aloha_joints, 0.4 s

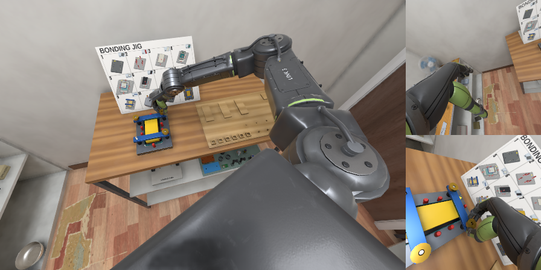R joints 88 43 -107 96 55 -45 55, 565 -168 78, 0 0 -100, 96 27 0, 20, tips 14 29 124, 24 63 125, 6 64 125, -10 43 56, -22 42 51. L joints 125 70 -73 100 92 -105 31, 402 370 476, 0 0 -100, -100 0 0, 96, tips 15 12 123, 21 -106 124, 4 -106 125, -13 -107 122, -28 -104 102. Torso joints 422. Base. Head -37 56. Camera 80 -42 579, 45 -33 -83, -60 -80 0
[2.181, 1.222, -1.268, 1.752, 1.608, -1.839, 0.533, 1.00, 0.015, 0.012, 0.123, 0.021, -0.106, 0.124, 0.004, -0.106, 0.125, -0.013, -0.107, 0.122, -0.028, -0.104, 0.102, 1.539, 0.753, -1.872, 1.670, 0.967, -0.788, 0.951, 0.21, 0.014, 0.029, 0.124, 0.024, 0.063, 0.125, 0.006, 0.064, 0.125, -0.010, 0.043, 0.056, -0.022, 0.042, 0.051, 0.422, 0.000, 0.000, 0.000, -0.638, 0.981]

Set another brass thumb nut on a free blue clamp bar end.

[2.179, 1.223, -1.269, 1.754, 1.608, -1.837, 0.534, 1.00, 0.015, 0.012, 0.123, 0.021, -0.106, 0.124, 0.004, -0.106, 0.125, -0.013, -0.107, 0.122, -0.028, -0.104, 0.102, 1.436, 0.643, -1.731, 1.679, 0.764, -1.246, 1.526, 0.06, 0.018, 0.043, 0.120, 0.023, 0.059, 0.124, 0.006, 0.056, 0.122, -0.010, 0.042, 0.056, -0.022, 0.042, 0.051, 0.423, 0.000, 0.000, 0.000, -0.637, 0.981]
